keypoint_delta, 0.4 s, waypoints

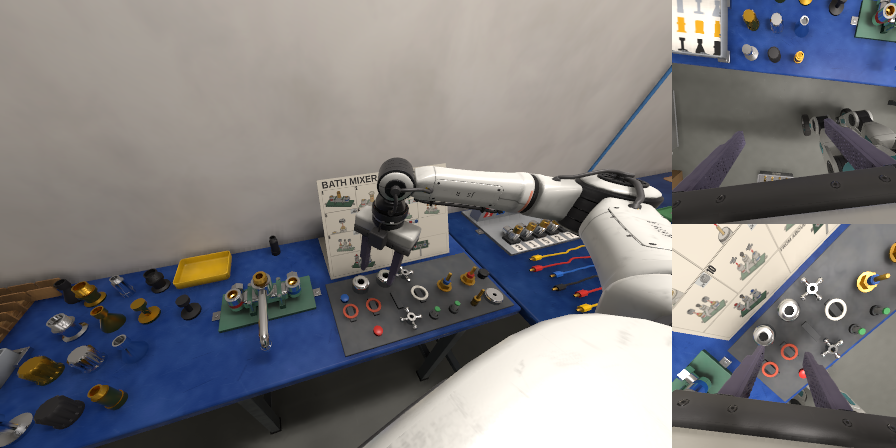R 104 453 354, 0 100 0, 80 0 -61, 62. L -436 265 -48, 0 100 0, 87 0 50, 128. Base. Head -30 40. Camera 577, 0 64 77, 100 0 0

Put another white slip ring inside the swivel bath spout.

R589518505483501445517501554 L500500500500500500500500500 E501500
